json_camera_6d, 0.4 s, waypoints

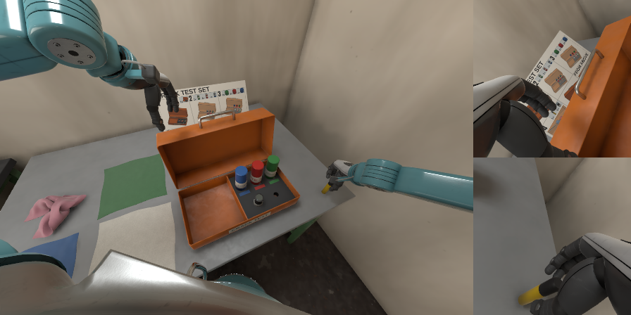R 358 92 598, 0 66 75, 25 -73 64, 41, tips 15 18 124, 21 74 126, 4 75 125. L -178 -107 407, 0 66 75, -11 75 -66, 66, tips 15 -6 124, 21 -87 126, 4 -87 125. Base. Head 14 49. Camera 1406, 0 -66 -75
{"right": {"position": [0.358, 0.092, 0.598], "rotation": [-0.969, -0.184, 0.163, 0.246, -0.730, 0.638], "gripper": 0.041, "thumb": [0.015, 0.018, 0.124], "index": [0.021, 0.074, 0.126], "middle": [0.004, 0.075, 0.125]}, "left": {"position": [-0.178, -0.107, 0.407], "rotation": [0.994, 0.077, -0.073, -0.105, 0.748, -0.656], "gripper": 0.066, "thumb": [0.015, -0.006, 0.124], "index": [0.021, -0.087, 0.126], "middle": [0.004, -0.087, 0.125]}, "base": [0.000, 0.000, 0.000], "head": [0.250, 0.848]}

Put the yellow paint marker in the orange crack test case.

{"right": {"position": [0.359, 0.092, 0.598], "rotation": [-0.969, -0.184, 0.163, 0.246, -0.730, 0.638], "gripper": 0.025, "thumb": [0.015, 0.025, 0.124], "index": [0.021, 0.063, 0.125], "middle": [0.004, 0.067, 0.125]}, "left": {"position": [-0.178, -0.107, 0.406], "rotation": [0.994, 0.077, -0.073, -0.106, 0.748, -0.656], "gripper": 0.067, "thumb": [0.015, -0.006, 0.124], "index": [0.021, -0.087, 0.126], "middle": [0.004, -0.088, 0.125]}, "base": [0.000, 0.000, 0.000], "head": [0.249, 0.848]}
